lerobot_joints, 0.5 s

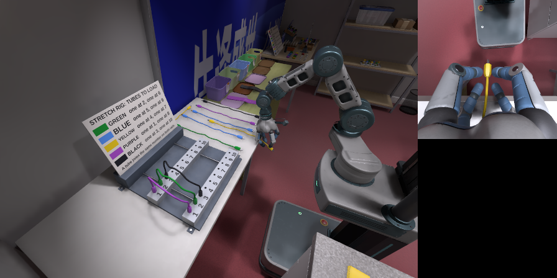R joints 74 -74 35 109 -2 52 -38, 414 -146 803, -27 2 -96, 73 65 -19, 34, tips 0 -26 158, 26 0 158, 0 26 158, -26 0 158. Torso joints 559. Base. Camera 384 711 1515, 31 -69 -66, -91 -42 1
{"j1.pos": 73.7, "j2.pos": -74.5, "j3.pos": 35.2, "j4.pos": 108.6, "j5.pos": -2.3, "j6.pos": 52.0, "j7.pos": -38.3, "grip.pos": 21, "thumb_x.pos": 0.0, "thumb_y.pos": -26.4, "thumb_z.pos": 157.6, "index_x.pos": 26.1, "index_y.pos": 0.0, "index_z.pos": 157.6, "middle_x.pos": 0.0, "middle_y.pos": 26.1, "middle_z.pos": 157.8, "ring_x.pos": -26.1, "ring_y.pos": 0.0, "ring_z.pos": 157.6, "t1.pos": 558.8, "forward.pos": 0.0, "left.pos": 0.0, "turn_left.pos": 0.0}

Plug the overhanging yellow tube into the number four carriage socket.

{"j1.pos": 73.7, "j2.pos": -74.6, "j3.pos": 36.4, "j4.pos": 109.3, "j5.pos": -2.3, "j6.pos": 50.1, "j7.pos": -38.3, "grip.pos": 16, "thumb_x.pos": 0.0, "thumb_y.pos": -21.4, "thumb_z.pos": 157.6, "index_x.pos": 21.1, "index_y.pos": 0.0, "index_z.pos": 157.6, "middle_x.pos": 0.0, "middle_y.pos": 20.1, "middle_z.pos": 157.8, "ring_x.pos": -21.1, "ring_y.pos": 0.0, "ring_z.pos": 157.6, "t1.pos": 558.8, "forward.pos": 0.0, "left.pos": 0.0, "turn_left.pos": 0.0}
